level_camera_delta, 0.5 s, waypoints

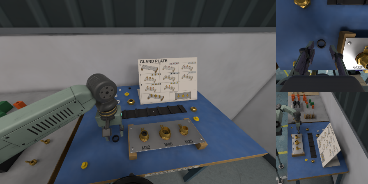R -104 393 228, 1 100 0, 99 -1 13, 47. Base. Camera 1323, 0 58 81, 100 0 0

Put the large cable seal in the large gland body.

R498525500501500501500 B500500500
